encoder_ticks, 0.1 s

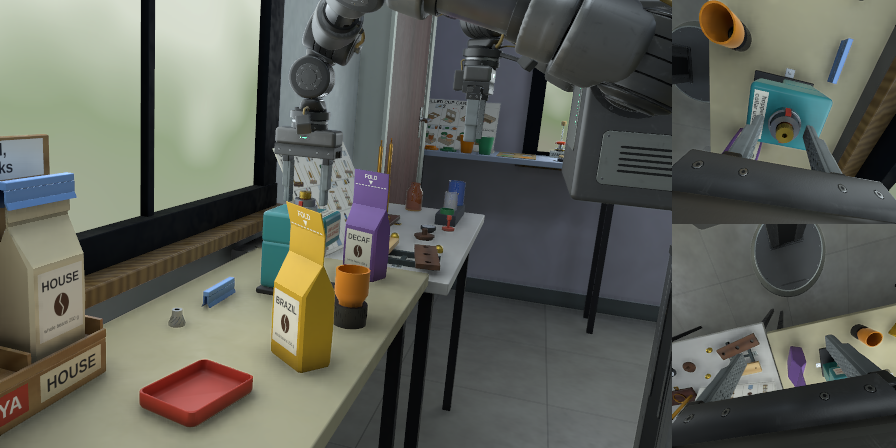R joints 117 15 -76 144 -79 32 -134, 300 -104 306, 0 0 -100, 0 100 0, 110. L joints 109 2 -119 82 -65 23 79, 566 56 177, 0 0 -100, 100 -1 0, 56. Torso joints 699. Base. Camera 190 1073 364, 29 -93 -21, -95 -31 7
3380,2218,1188,3686,1148,2411,520,110,3292,2071,698,2976,1309,2312,2952,56,699,0,0,2048

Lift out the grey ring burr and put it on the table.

3380,2218,1188,3686,1148,2411,520,110,3292,2071,697,2975,1309,2312,2950,17,699,0,0,2048
